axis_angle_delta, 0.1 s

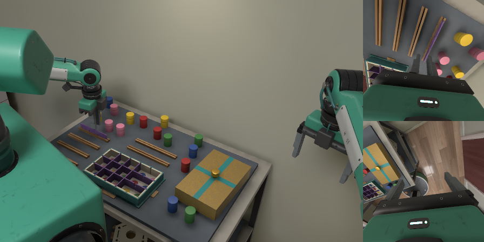R 646 -301 316, 0 0 -100, 0 -100 0, 110. L 512 448 94, 0 0 -100, 91 41 0, 18. Base. Camera -39 -472 858, 61 55 -58, 70 -72 5

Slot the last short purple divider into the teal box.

right position: 0.0 0.0 0.0
left position: 0.5 2.4 -0.3; rotation: 0.00 0.01 -1.00 8.0
base: 0.0 0.0 0.0
